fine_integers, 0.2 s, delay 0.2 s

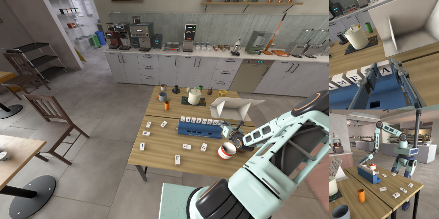R 582 -235 144, 89 2 -46, -1 -100 -5, 36. Base. Camera 0 145 822, 70 9 -71, 13 -99 0
58215,-23525,14372,-26490,550,-16071,3607,0,0,0

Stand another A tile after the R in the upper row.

57214,-23545,16189,-26496,547,-16058,3605,6,-17,4
